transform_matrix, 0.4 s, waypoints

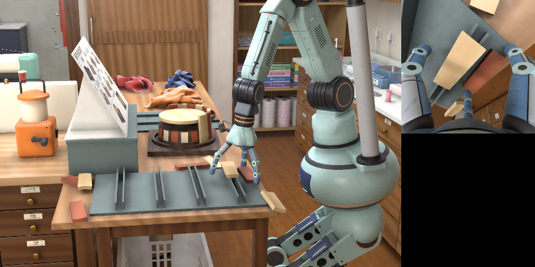R 292 210 30, 11 2 -99, -98 -17 -11, 142, tips 0 -80 146, 69 40 147, -69 39 147. Base. Camera 464 1737 633, -4 -95 -30, -100 4 0
matrix: 0.172 -0.979 0.108 0.292 -0.985 -0.171 0.018 0.210 0.001 -0.109 -0.994 0.030; gripper: 0.142; thumb: 0.000 -0.080 0.146; index: 0.069 0.040 0.147; middle: -0.069 0.039 0.147
base: 0.000 0.000 0.000

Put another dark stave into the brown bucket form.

matrix: 0.172 -0.979 0.108 0.292 -0.985 -0.171 0.018 0.210 0.000 -0.110 -0.994 0.024
